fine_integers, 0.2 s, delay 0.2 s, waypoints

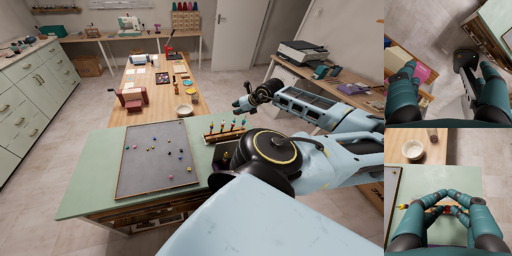R 227 -647 191, 46 -37 -81, -64 -77 -1, 0, tips 19 -7 130, 19 6 130, -19 11 131, -19 -15 131. L 401 318 359, 0 0 -100, 0 -100 0, 112, tips 19 66 131, 19 -66 131, -19 -66 131, -19 66 131. Base. Head -54 46. Camera 97 -66 620, 41 -57 -72, -81 -58 0
22677,-64745,19078,26441,-9509,8627,0,1858,-748,13032,1857,573,13028,-1857,1143,13122,-1857,-1515,13117,40136,31844,35881,-31407,-2,36,11170,1856,6609,13105,1857,-6605,13106,-1857,-6605,13106,-1857,6613,13102,0,0,0,-9495,8009

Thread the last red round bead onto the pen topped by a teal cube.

18541,-67213,18878,26282,-9769,8491,0,1858,-580,12962,1857,256,12880,-1857,555,12920,-1857,-957,12917,40215,31826,35943,-31411,1,27,11170,1856,6609,13105,1857,-6605,13106,-1857,-6605,13106,-1857,6613,13102,19,-14,7,-9490,8008
